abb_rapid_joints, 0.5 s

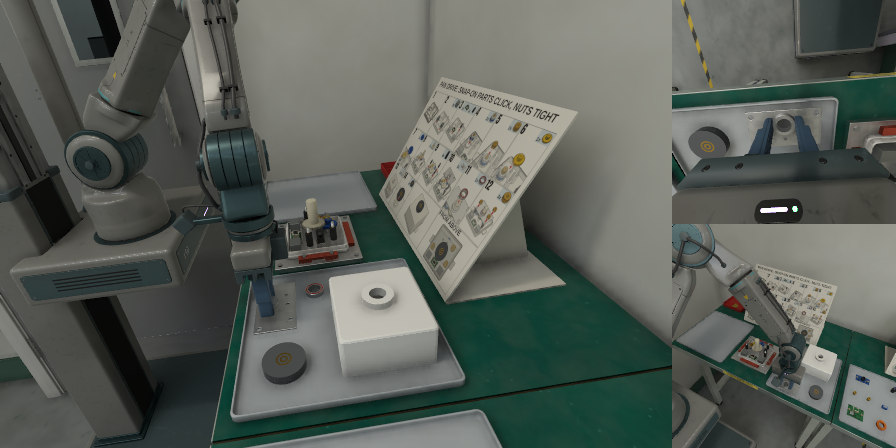R joints 5 36 -49 122 43 40 -83, 358 -296 20, 0 -1 -100, -1 100 -1, 31. Torso joints 449. Base. Camera 447 -750 376, 6 88 -47, 99 -11 -9
MoveAbsJ [4.9,36.4,-48.9,121.9,43.1,40.4,-83.5], vmax, fine, tool0;
g_MoveTo 30.7;
Set_torso [448.7];
Set_base [0.0,0.0,0.0];

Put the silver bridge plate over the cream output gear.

MoveAbsJ [-4.0,29.9,-56.2,121.3,34.5,46.1,-74.2], vmax, fine, tool0;
g_MoveTo 0.1;
